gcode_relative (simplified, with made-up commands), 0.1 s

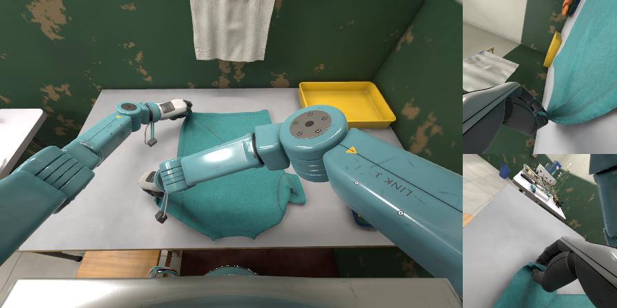R 370 215 13, 0 0 -100, 44 90 0, 1, tips 17 43 120, 21 58 123, 4 60 123. L 685 172 41, 57 -15 -81, -35 85 -40, 0, tips 15 -43 122, 20 -56 126, 4 -53 123. Base. Head 0 56. Camera 130 0 595, 56 0 -83, 0 -100 0

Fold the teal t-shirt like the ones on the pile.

T1 G91 G1 X-1.3 Y-0.8 Z-1.0 A0.0 B0.0 C0.0 S0.0
